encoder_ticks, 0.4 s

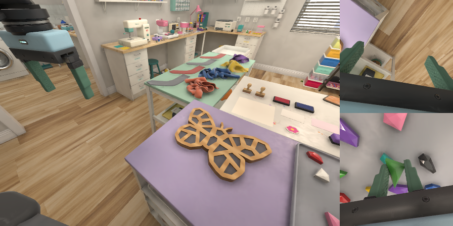R joints 117 90 -79 125 -87 95 -50, 371 -436 87, 0 -1 -100, 100 -9 0, 28. L joints 15 126 40 110 128 -93 39, 414 335 286, 0 0 -100, 0 100 0, 110. Torso joints 331. Base. Head 16 40. Camera 220 23 441, 73 21 -65, 27 -96 0
3382,3077,1150,3474,1062,3132,1482,28,2216,3481,2502,3300,3506,985,2494,110,331,0,0,2048,2228,2506

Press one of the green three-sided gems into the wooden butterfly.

3419,2838,1119,3401,1052,3144,1886,20,2219,3481,2503,3298,3507,983,2493,110,329,0,0,2048,2228,2506
